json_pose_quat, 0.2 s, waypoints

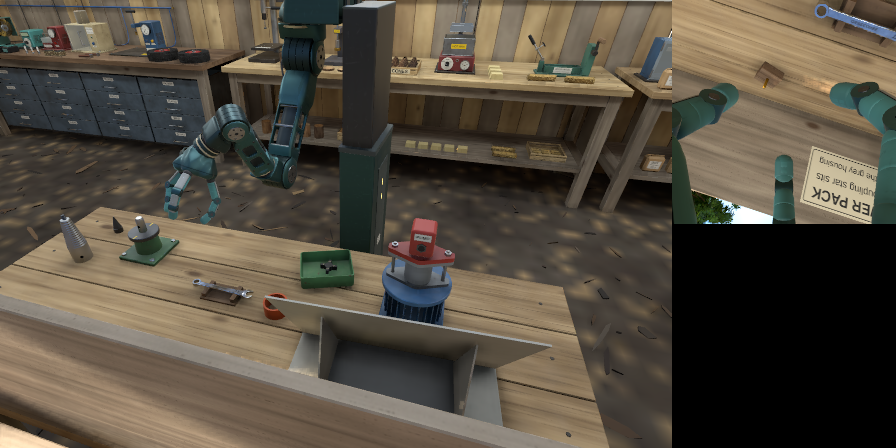R 193 490 223, 13 57 -81, -97 24 1, 85, tips 0 -51 153, 44 25 153, -44 25 152. Base. Camera -400 1068 692, 28 -78 -56, -94 -33 -1
{"arm": {"position": [0.193, 0.490, 0.223], "rotation": [0.239, -0.586, 0.749, 0.196], "gripper": 0.085, "thumb": [0.000, -0.051, 0.153], "index": [0.044, 0.025, 0.153], "middle": [-0.044, 0.025, 0.152]}, "base": [0.000, 0.000, 0.000]}

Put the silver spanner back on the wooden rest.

{"done": true}
